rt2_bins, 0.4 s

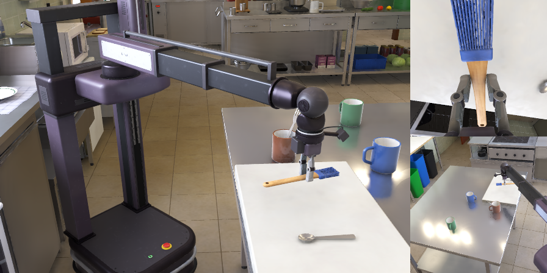R 974 -98 996, -1 0 -100, 87 -49 -1, 21. Camera 1441 -950 1517, -64 66 -40, 72 69 -2

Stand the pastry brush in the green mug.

0 123 150 129 144 119 131 254
